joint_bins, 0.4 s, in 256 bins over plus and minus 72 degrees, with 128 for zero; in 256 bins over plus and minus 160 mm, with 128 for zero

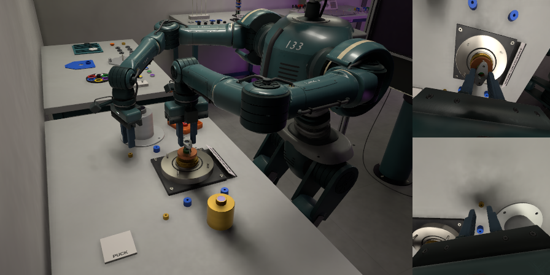R joints 90 29 -101 79 -88 79 -145, 536 -149 58, 1 0 -100, 26 -96 0, 26. L joints 93 15 -95 101 -88 86 -4, 395 -8 109, 0 0 -100, -100 0 0, 27. Torso joints 401. Base. Camera 676 739 593, -36 -78 -51, -91 40 2

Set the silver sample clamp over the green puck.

128 128 128 128 128 128 128 59 127 128 127 128 126 127 127 0 128 128 128 128
